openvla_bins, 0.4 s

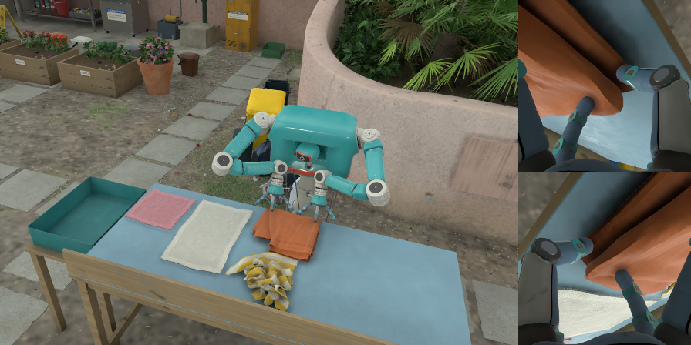R 73 183 2031, -14 98 13, -26 9 -96, 34, tips 0 -24 123, 96 0 108, 0 24 123, -95 0 109. L 282 232 1977, -16 98 11, 19 -8 98, 35, tips 0 24 123, 97 0 108, 0 -24 123, -96 0 109. Base. Camera 2095, 5 -84 -54

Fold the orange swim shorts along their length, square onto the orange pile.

129 125 130 135 130 127 70 128 128 128 128 128 128 128 128 128 128 128 128 129 126 130 136 131 126 71 128 128 128 128 128 128 128 128 128 128 128 128 128 128 128
